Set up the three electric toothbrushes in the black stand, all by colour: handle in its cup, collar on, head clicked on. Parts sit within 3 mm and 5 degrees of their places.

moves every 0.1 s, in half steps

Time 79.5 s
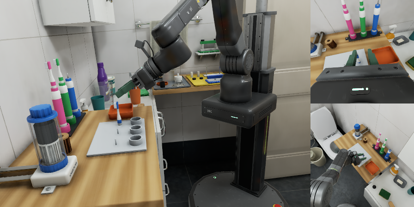C518 R467553433415553506508500600034e556450477

R538580467500490503500
R516576478501492502500
R502558489
R498534497500498500500
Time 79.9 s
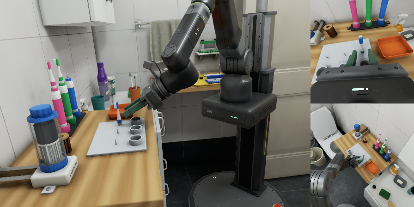C518 R470568428414552503503499600034e552457466

R497516500
R501506502
R501502502
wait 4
R500498503
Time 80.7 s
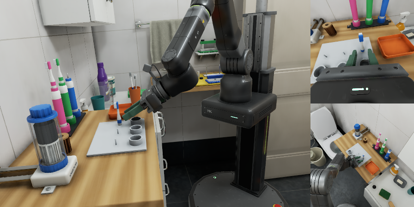C518 R470570428414552502502500600034e551458465

hold
hold
hold
R490504503
R478512504
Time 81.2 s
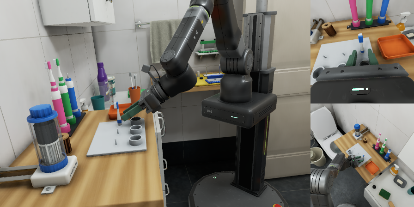C518 R469570428414552502502500600034e550458465

R470518502498500501500
R470516502
R478512504
R487506502500500500466
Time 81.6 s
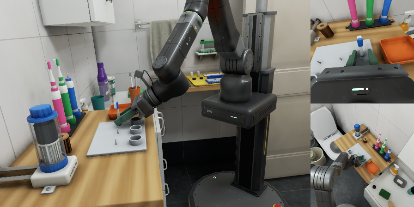C518 R462574429414551502503500600034e545462463

hold
hold
hold
hold
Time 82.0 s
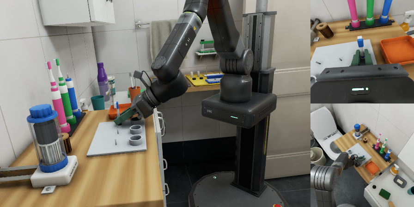C518 R462574429414552502503500600013e545462463

hold
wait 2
R501494502
R501474502
R500450503
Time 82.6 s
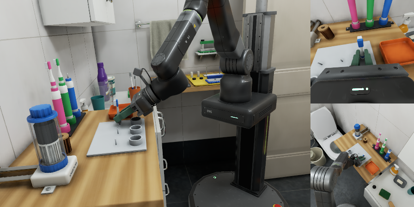C518 R462571429414552502503500600013e546461464

R485434513
R466430525
R450428534
R441428538
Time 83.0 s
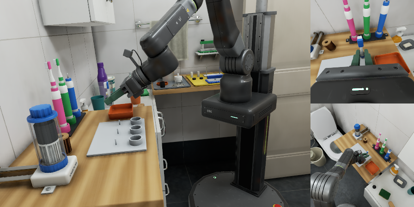C518 R453556434414552502503500600013e549454474

R436430541
R434432545
R432434546
R432436546498502501500
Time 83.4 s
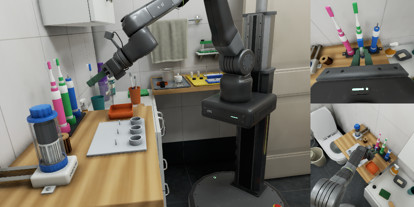C518 R438542443414552502503500600013e548451485

R432438546
R431442548
R427448550501500502500
R429456549
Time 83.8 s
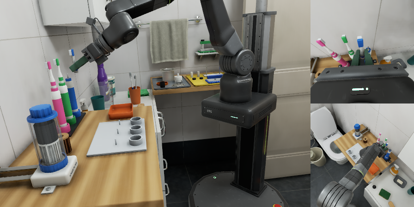C518 R425531452414551503504501600013e544451492

R442476539
R458496528
R475508513
R491508504
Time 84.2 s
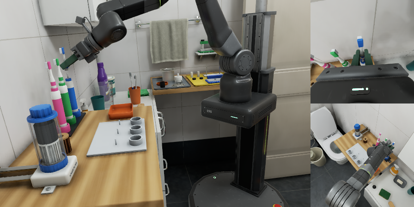C518 R414530458414551503504500600013e538453495

R500502500
hold
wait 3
R506498498
hold
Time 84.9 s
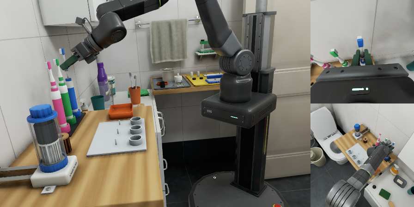C518 R414530458414551503504500600013e538454494

hold
hold
R502502499500502497500
R502508499501502494500
R503516500
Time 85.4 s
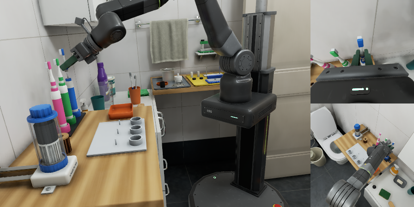C518 R414531458415553504505500600013e537454494

R504520502
R503522500
R503522500
R503528500
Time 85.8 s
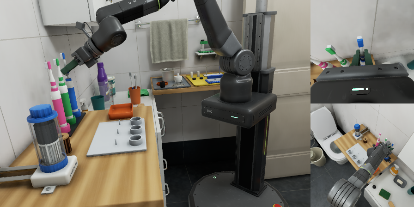C518 R414534458415553504504500600013e536455493

R502528499
R503530500
R503532500
hold
